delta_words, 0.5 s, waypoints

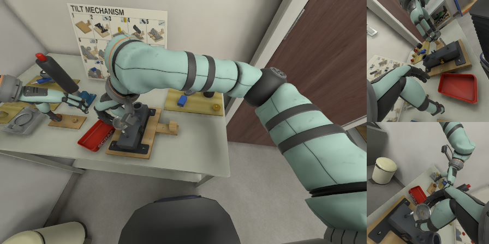R -174 301 189, -1 100 0, -99 -1 14, 38, tips 13 13 104, 20 63 106, 5 63 106. L -349 331 231, 0 100 0, -88 0 -48, 65, tips 13 -1 105, 20 -78 106, 5 -78 105. Base. Head -6 42. Camera 441, 3 85 53, 100 -3 0

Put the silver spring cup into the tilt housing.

R left 5 down 5 near 9 ccw 2 close 15t501512498i498493499m500494498 L right 0 open 1t500500500m500500500 B500500500 E500500
